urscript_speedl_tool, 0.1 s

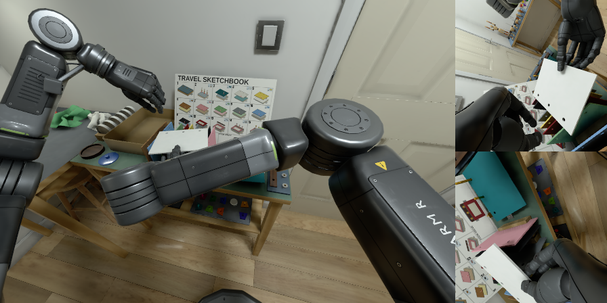R -143 292 316, -21 1 98, 14 99 2, 0, tips 16 40 125, 22 54 125, 4 52 126, -12 49 120, -27 50 109. L -220 219 425, 9 91 41, -98 0 21, 1, tips 15 -35 125, 16 -58 126, 7 -44 74, -10 -41 66, -22 -39 60. Base. Head 4 33. Camera 1260, -1 68 73, 100 1 0

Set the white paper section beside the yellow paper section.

speedl(in_tool([-0.008, 0.000, 0.010, 0.00, 0.00, 0.00]), a=5) # right
rq_move(255) # right
set_thumb([0.000, 0.000, 0.000]) # right
set_index([0.000, 0.000, 0.000]) # right
set_middle([0.000, 0.000, 0.000]) # right
set_ring([0.000, 0.000, 0.000]) # right
set_little([0.000, 0.000, 0.000]) # right
speedl(in_tool([0.000, 0.000, 0.000, 0.00, 0.00, 0.00]), a=5) # left
rq_move(252) # left
set_thumb([0.000, 0.000, 0.000]) # left
set_index([0.000, 0.000, 0.000]) # left
set_middle([0.000, 0.000, 0.000]) # left
set_ring([0.000, 0.000, 0.000]) # left
set_little([0.000, 0.000, 0.000]) # left
set_base([0.000, 0.000, 0.00])
set_head([0.00, 0.00])
